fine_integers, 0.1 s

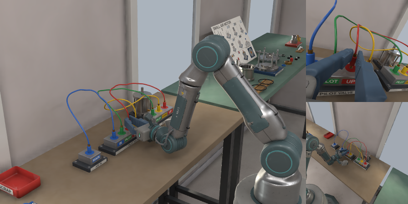R 618 -205 934, 84 -55 1, -55 -84 0, 12. Camera 169 1268 1664, 21 -90 -39, -97 -23 0
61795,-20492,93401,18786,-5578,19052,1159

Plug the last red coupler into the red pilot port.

61762,-20499,91785,19041,-5643,18839,681
